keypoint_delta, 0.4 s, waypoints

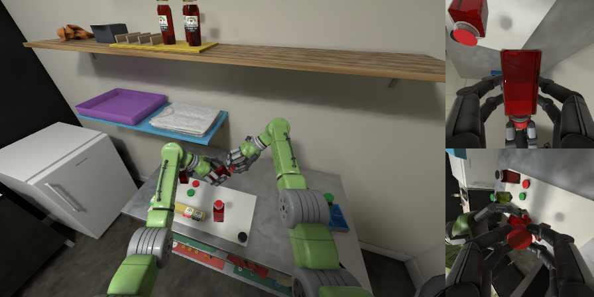R 42 536 510, -66 75 -6, 74 67 7, 22, tips 18 -19 145, 18 19 145, -18 19 145, -18 -18 146. L -5 583 507, 72 67 17, -14 -10 99, 46, tips 18 31 146, 18 -31 145, -18 -30 145, -18 32 147. Base. Camera 827, 0 65 76, 100 0 0

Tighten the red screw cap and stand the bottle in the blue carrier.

R501500500511510502488490498t499519492i504472486m504472486r504529485 L501500498500500489497499519t500477492i500531490m500530489r500467488 B519480499
